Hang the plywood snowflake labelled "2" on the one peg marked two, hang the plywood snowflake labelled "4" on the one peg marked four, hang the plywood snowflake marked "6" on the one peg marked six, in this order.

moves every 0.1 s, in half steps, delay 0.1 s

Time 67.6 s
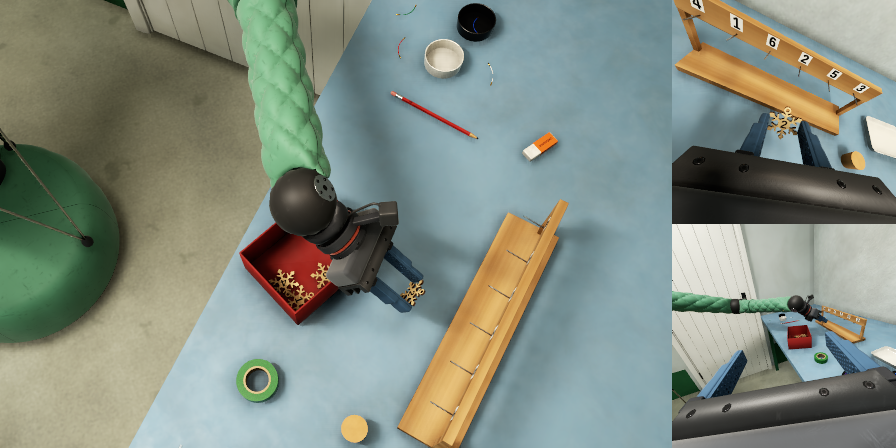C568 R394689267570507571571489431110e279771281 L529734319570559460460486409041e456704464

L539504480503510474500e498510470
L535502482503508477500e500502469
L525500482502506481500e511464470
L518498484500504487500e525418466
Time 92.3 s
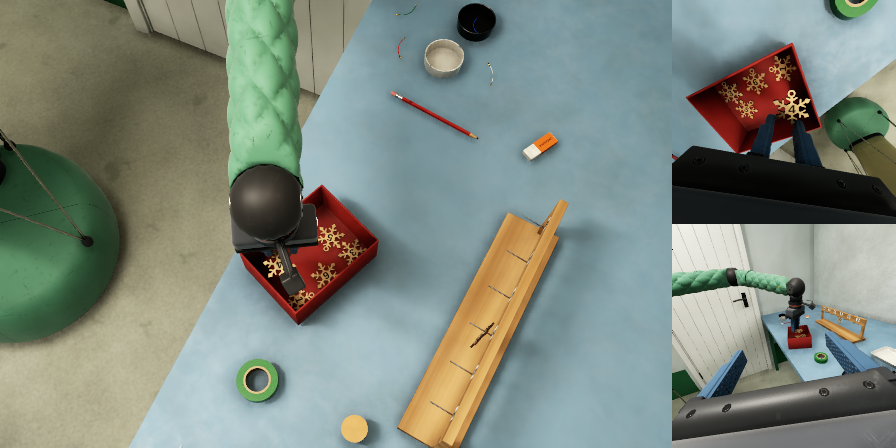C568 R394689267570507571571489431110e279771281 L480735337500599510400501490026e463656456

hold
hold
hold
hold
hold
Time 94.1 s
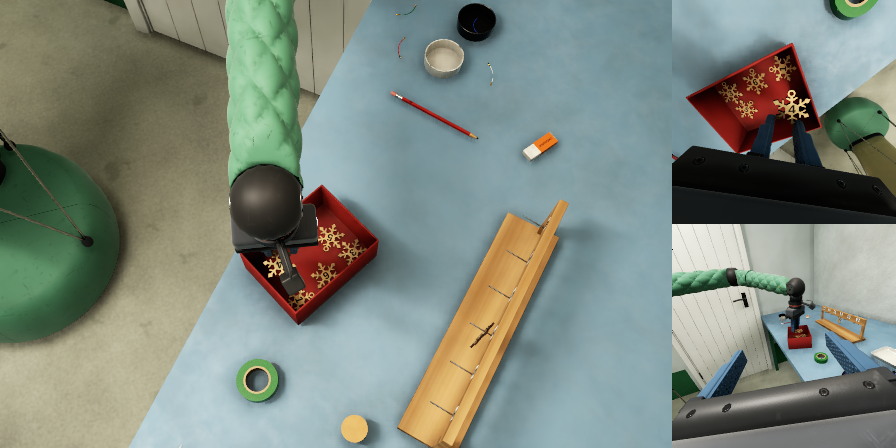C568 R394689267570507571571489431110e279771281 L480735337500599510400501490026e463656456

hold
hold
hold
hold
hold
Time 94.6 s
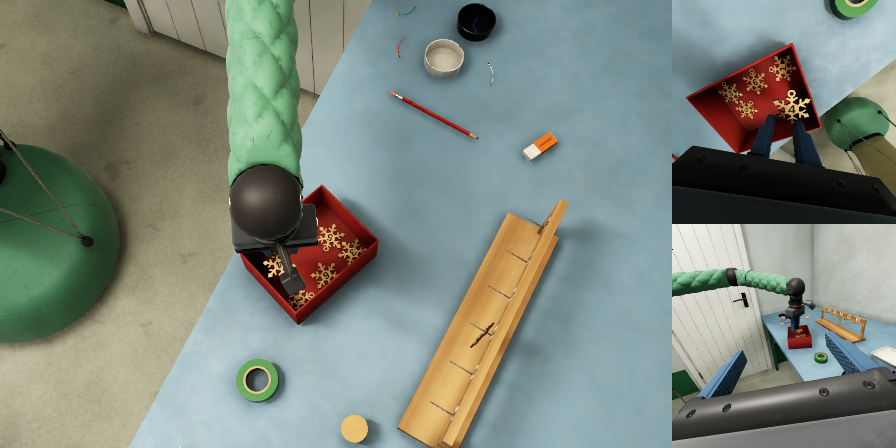C568 R394689267570507571571489431110e279771281 L480735337500599510400501490026e463656456

hold
hold
hold
hold
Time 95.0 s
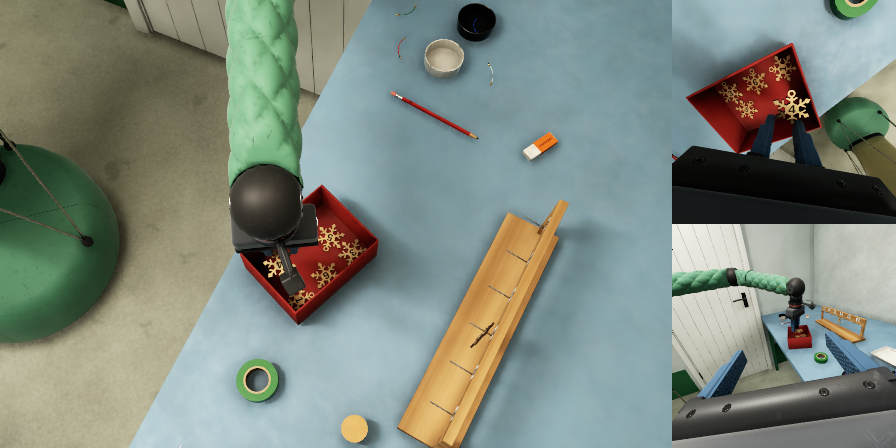C568 R394689267570507571571489431110e279771281 L480735337500599510400501490026e463656456

hold
L499494502500498497500
L510482503496496492500
L523472506492492488500
L540474512487488481500
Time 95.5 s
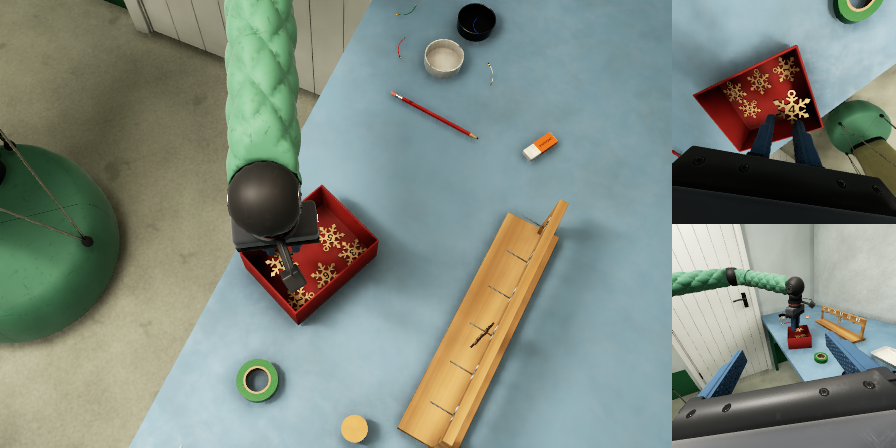C568 R394689267570507571571489431110e279771281 L482733338503600508401504488026e463655457

L553484515483484476500
L563494518480482474500
L569500520478482474500
L573504521478482474500
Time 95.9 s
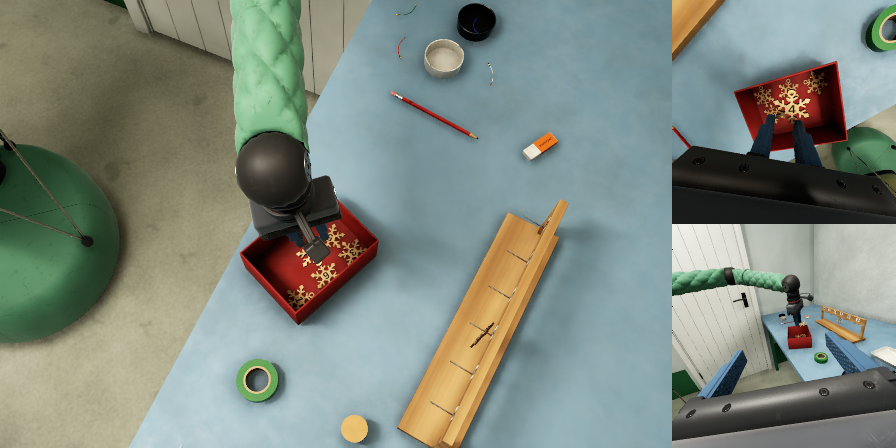C568 R393689267570507571571489431110e279771281 L493731341519598497405518475026e463653465

L576504521476482473500
L576506521475482474500e497516529
L578510522473482476500
L578510522473484476500
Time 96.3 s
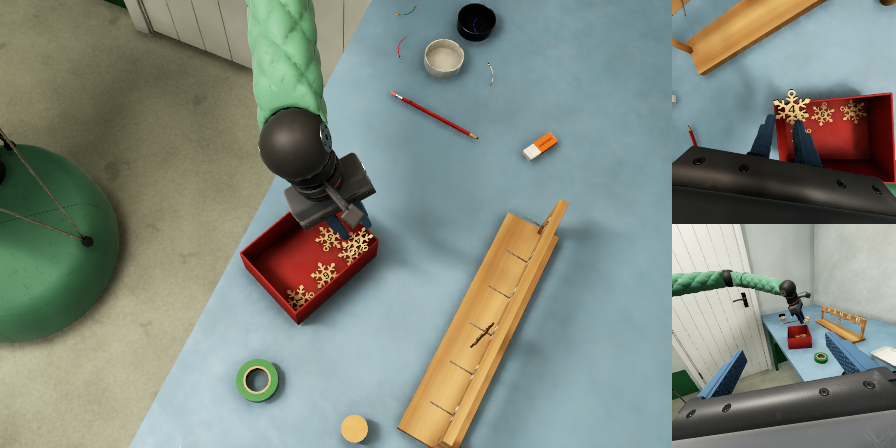C568 R394689267570507571571489431110e279771280 L510733345538591484414529459026e462656474

L579510523473484476500
L579512523472484477500
L579512521471486476500
L579514521469486477500
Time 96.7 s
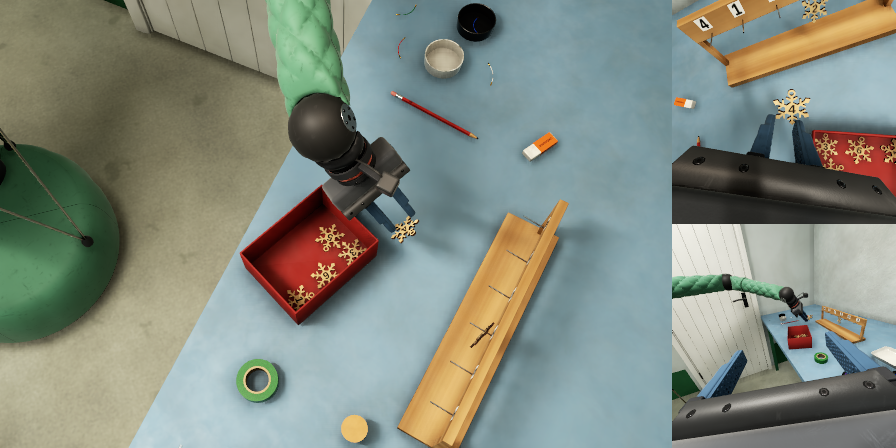C568 R394689267570507571571489431110e279771280 L527736349554580473424532443026e461662482

L582514520469486477500e496546507
L579512518469488477500e497548500
L577510517468488479500e497552497
L571512514470490480500e497554495
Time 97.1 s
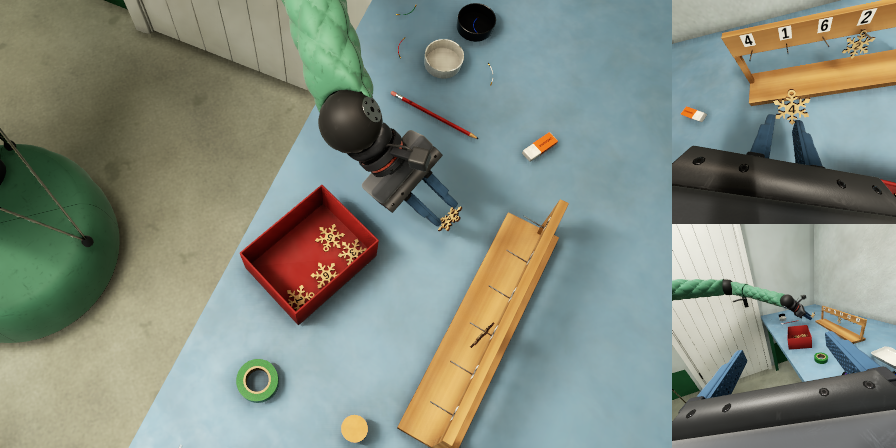C568 R394689267570507571571489431110e279770281 L544739353568563463435529430026e460670487

L566508510471492482500
L559506504474494484500
L548504501479494488500
L531500497486496491500e496554476
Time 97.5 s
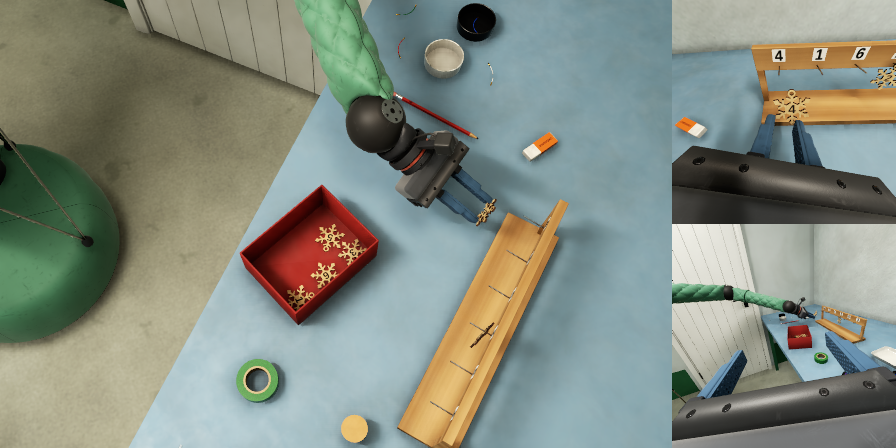C568 R394689267570507571571489431110e279771280 L558741355577547456442521421026e459680488

L514498496492498494500e495556478
L507498498e492560481
L507498498497500497500e491564480
L502492478497502497500e484582472
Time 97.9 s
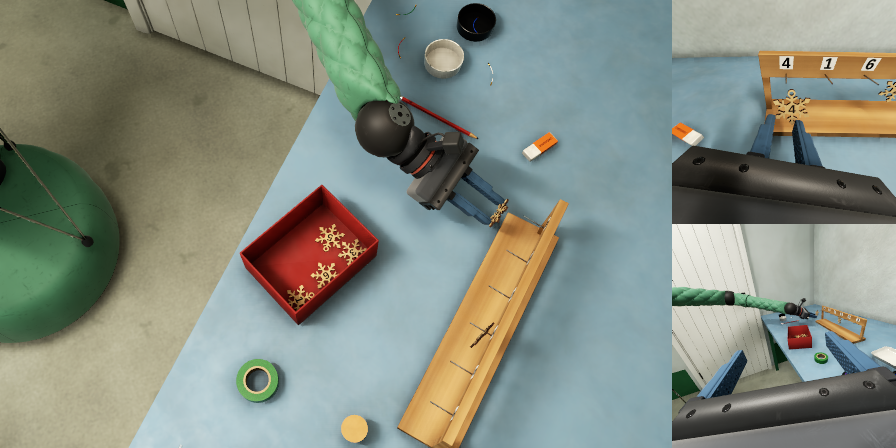C568 R394689267570507571571489431110e279771280 L562742354579542455444519420026e457690487

L498486467495502496500e476614457
L501492483495500496500e462632461
L513506519497496497500e453634466
L521510528e464596468
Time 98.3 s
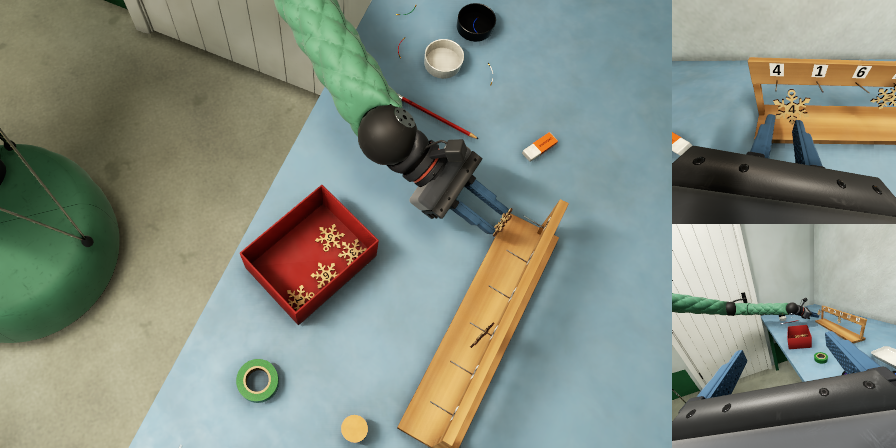C568 R394689267570507571571489431110e279771280 L563741350579540453443518420026e452709483

L521508512498496499500
L511498496
hold
L497496497
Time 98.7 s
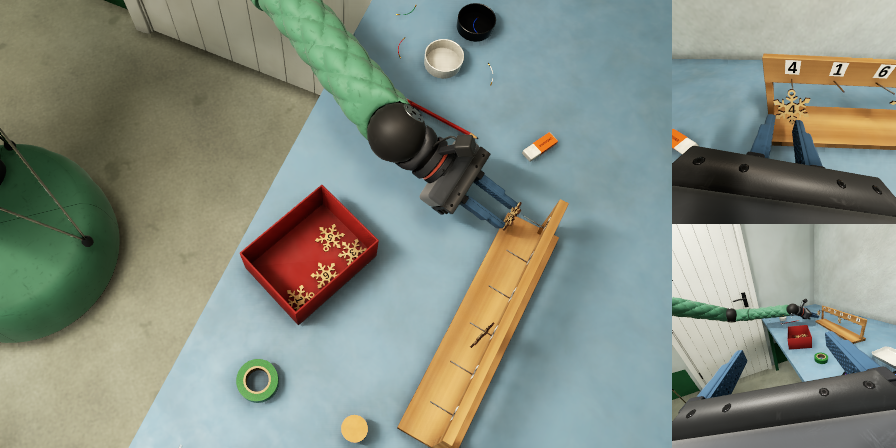C568 R394689267570507571571489431110e279771280 L567743353580539455445517418026e447721480

hold
R497496500 L497496500
hold
hold
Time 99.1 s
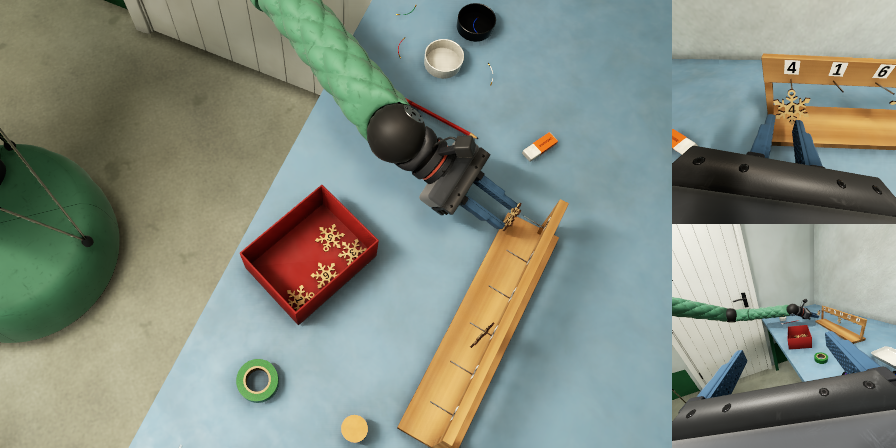C568 R394689267570507571571489431110e279771280 L567743353580539455445517418026e447722480

R497498500 L496494499
hold
hold
hold
